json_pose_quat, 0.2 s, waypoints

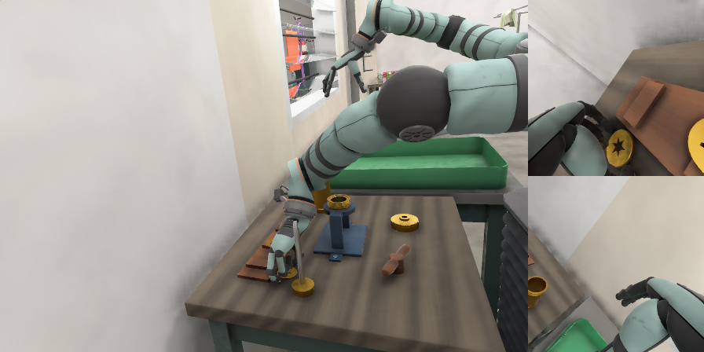R 538 -279 294, 0 0 -100, 100 0 0, 81, tips 13 -10 103, 18 89 104, 3 90 105. L 635 156 -1, -1 1 -100, -31 -95 0, 32, tips 13 -9 91, 13 -70 92, 6 -37 62. Camera 459 694 391, 32 -89 -31, -95 -29 -14
{"right": {"position": [0.538, -0.279, 0.294], "rotation": [0.001, -0.707, -0.707, 0.000], "gripper": 0.081, "thumb": [0.013, -0.010, 0.103], "index": [0.018, 0.089, 0.104], "middle": [0.003, 0.090, 0.105]}, "left": {"position": [0.635, 0.156, -0.001], "rotation": [0.002, -0.987, 0.158, 0.007], "gripper": 0.032, "thumb": [0.013, -0.009, 0.091], "index": [0.013, -0.070, 0.092], "middle": [0.006, -0.037, 0.062]}}

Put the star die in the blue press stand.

{"right": {"position": [0.540, -0.278, 0.294], "rotation": [0.000, -0.707, -0.707, 0.000]}, "left": {"position": [0.635, 0.156, -0.006], "rotation": [0.002, -0.987, 0.159, 0.008], "gripper": 0.033, "thumb": [0.013, -0.010, 0.092], "index": [0.013, -0.068, 0.092], "middle": [0.005, -0.037, 0.062]}}
